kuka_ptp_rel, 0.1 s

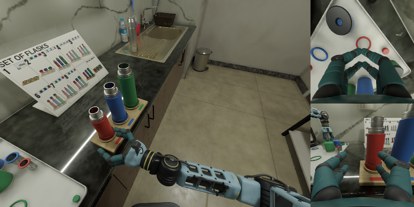R joints 20 28 -73 121 -33 -15 149, 339 153 937, 43 90 0, 90 -43 0, 69, tips 19 -42 131, 19 43 132, -19 42 131, -19 -43 132. L joints 97 108 -99 69 -91 87 -18, 227 722 904, 0 0 -100, 93 36 0, 0, tips 18 4 131, 19 -8 131, -19 -6 130, -19 6 130. Torso joints 667. Base. Camera 130 1 1367, 68 -2 -74, -3 -100 0

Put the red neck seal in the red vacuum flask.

R: GRIP(68.8)
L: GRIP(0.4)
L: SET_thumb({thumb_x 0.0, thumb_y 9.4, thumb_z 4.2})
L: SET_index({index_x 0.0, index_y -10.3, index_z 4.0})
L: SET_middle({middle_x 0.0, middle_y -8.0, middle_z 4.0})
L: SET_ring({ring_x 0.0, ring_y 8.0, ring_z 4.0})
